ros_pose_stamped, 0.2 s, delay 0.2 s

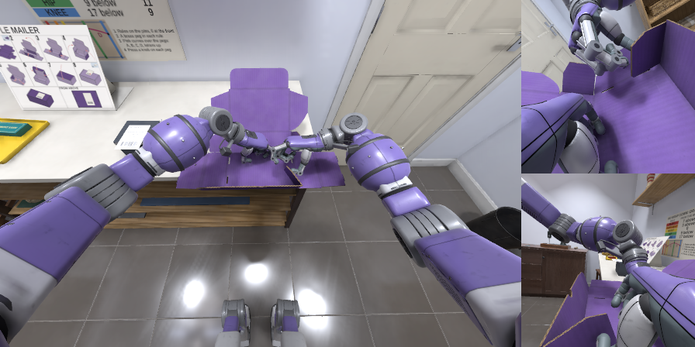R 467 -67 57, -40 48 -78, 31 87 38, 26, tips 18 18 106, 16 75 107, 6 44 75, -10 40 66. L 547 12 -1, 1 -1 -100, -32 95 -1, 25, tips 16 -19 106, 16 -75 107, 6 -44 74, -10 -40 66. Base. Head 0 56. Camera 157 0 491, 56 0 -83, 0 -100 0
right_pose: {position: {x: 0.4669, y: -0.0666, z: 0.0575}, orientation: {x: -0.106, y: -0.937, z: -0.229, w: 0.242}}
right_gripper: {position: 0.0260}
right_thumb: {thumb_x: 0.0179, thumb_y: 0.0185, thumb_z: 0.1063}
right_index: {index_x: 0.0163, index_y: 0.0750, index_z: 0.1072}
right_middle: {middle_x: 0.0059, middle_y: 0.0439, middle_z: 0.0745}
right_ring: {ring_x: -0.0100, ring_y: 0.0402, ring_z: 0.0661}
left_pose: {position: {x: 0.5473, y: 0.0123, z: -0.0013}, orientation: {x: -0.163, y: 0.987, z: -0.006, w: 0.004}}
left_gripper: {position: 0.0254}
left_thumb: {thumb_x: 0.0162, thumb_y: -0.0188, thumb_z: 0.1065}
left_index: {index_x: 0.0163, index_y: -0.0747, index_z: 0.1074}
left_middle: {middle_x: 0.0062, middle_y: -0.0436, middle_z: 0.0742}
left_ring: {ring_x: -0.0098, ring_y: -0.0403, ring_z: 0.0663}
base: {forward: 0.0000, left: 0.0000, turn_left: 0.000}
head: {pan: 0.001, tilt: 0.978}

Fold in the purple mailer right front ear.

right_pose: {position: {x: 0.4375, y: -0.0347, z: 0.0347}, orientation: {x: -0.020, y: -0.956, z: -0.135, w: 0.258}}
right_gripper: {position: 0.0254}
right_thumb: {thumb_x: 0.0161, thumb_y: 0.0192, thumb_z: 0.1063}
right_index: {index_x: 0.0162, index_y: 0.0751, index_z: 0.1072}
right_middle: {middle_x: 0.0063, middle_y: 0.0438, middle_z: 0.0743}
right_ring: {ring_x: -0.0103, ring_y: 0.0402, ring_z: 0.0663}
left_pose: {position: {x: 0.5454, y: 0.0138, z: -0.0147}, orientation: {x: -0.161, y: 0.987, z: 0.000, w: 0.000}}
left_gripper: {position: 0.0333}
left_thumb: {thumb_x: 0.0145, thumb_y: -0.0165, thumb_z: 0.1083}
left_index: {index_x: 0.0143, index_y: -0.0845, index_z: 0.1114}
left_middle: {middle_x: 0.0062, middle_y: -0.0436, middle_z: 0.0736}
left_ring: {ring_x: -0.0099, ring_y: -0.0395, ring_z: 0.0664}
